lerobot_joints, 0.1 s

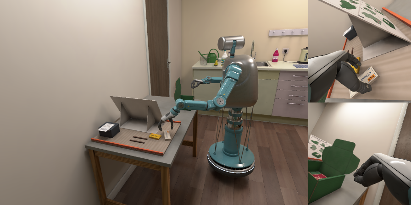R joints -15 40 6 119 108 -24 -48, 441 -241 137, 47 61 -64, 72 16 68, 0, tips 13 40 123, 22 48 125, 4 50 125. L joints 31 47 4 67 39 -61 2, 536 597 64, 0 1 -100, -93 -36 0, 66, tips 15 -6 125, 21 -87 126, 4 -88 125. Torso joints 281. Base. Camera 205 1804 771, 30 -88 -37, -95 -31 -6
{"right_j1.pos": -15.0, "right_j2.pos": 39.7, "right_j3.pos": 6.2, "right_j4.pos": 118.6, "right_j5.pos": 107.6, "right_j6.pos": -24.2, "right_j7.pos": -48.2, "right_grip.pos": 0, "right_thumb_x.pos": 13.4, "right_thumb_y.pos": 39.7, "right_thumb_z.pos": 123.5, "right_index_x.pos": 21.6, "right_index_y.pos": 48.2, "right_index_z.pos": 124.9, "right_middle_x.pos": 4.3, "right_middle_y.pos": 49.6, "right_middle_z.pos": 124.6, "left_j1.pos": 30.7, "left_j2.pos": 46.9, "left_j3.pos": 4.0, "left_j4.pos": 67.1, "left_j5.pos": 39.4, "left_j6.pos": -61.4, "left_j7.pos": 1.9, "left_grip.pos": 69, "left_thumb_x.pos": 15.4, "left_thumb_y.pos": -6.1, "left_thumb_z.pos": 124.9, "left_index_x.pos": 21.1, "left_index_y.pos": -87.2, "left_index_z.pos": 125.6, "left_middle_x.pos": 4.4, "left_middle_y.pos": -87.6, "left_middle_z.pos": 125.0, "t1.pos": 280.5, "forward.pos": 0.0, "left.pos": 0.0, "turn_left.pos": 0.0}

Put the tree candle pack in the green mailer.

{"right_j1.pos": -15.1, "right_j2.pos": 39.6, "right_j3.pos": 6.3, "right_j4.pos": 118.6, "right_j5.pos": 107.7, "right_j6.pos": -24.2, "right_j7.pos": -48.4, "right_grip.pos": 0, "right_thumb_x.pos": 13.7, "right_thumb_y.pos": 42.4, "right_thumb_z.pos": 122.6, "right_index_x.pos": 22.1, "right_index_y.pos": 50.8, "right_index_z.pos": 125.3, "right_middle_x.pos": 4.3, "right_middle_y.pos": 49.0, "right_middle_z.pos": 124.3, "left_j1.pos": 30.4, "left_j2.pos": 45.0, "left_j3.pos": 3.4, "left_j4.pos": 63.1, "left_j5.pos": 39.1, "left_j6.pos": -57.2, "left_j7.pos": 0.4, "left_grip.pos": 69, "left_thumb_x.pos": 15.6, "left_thumb_y.pos": -5.9, "left_thumb_z.pos": 124.8, "left_index_x.pos": 21.0, "left_index_y.pos": -87.4, "left_index_z.pos": 125.6, "left_middle_x.pos": 4.4, "left_middle_y.pos": -87.9, "left_middle_z.pos": 125.5, "t1.pos": 280.5, "forward.pos": 0.0, "left.pos": 0.0, "turn_left.pos": 0.0}
